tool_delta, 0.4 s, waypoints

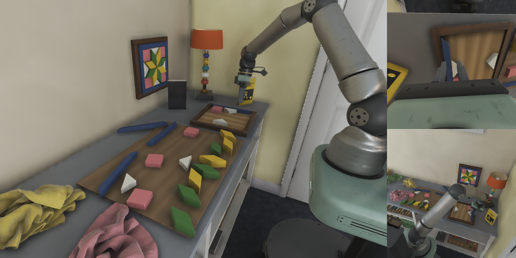R 250 367 1037, -9 97 -21, -38 -23 -90, 26. Base. Camera 446, 1 46 89, 100 -3 0

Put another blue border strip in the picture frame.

R456563453505500488500 B500500500
